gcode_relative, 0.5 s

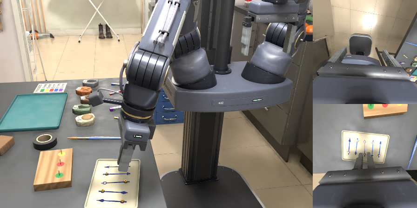R 524 -463 57, -2 -25 -97, -100 2 1, 13. L 373 -62 255, 0 0 -100, 0 -100 0, 110. Camera 1091 -516 484, -88 20 -44, 21 98 1

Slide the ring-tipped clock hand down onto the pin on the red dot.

T1 G91 G1 X0.3 Y-0.5 Z-9.0 A-0.4 B-0.5 C-4.3 S12.6
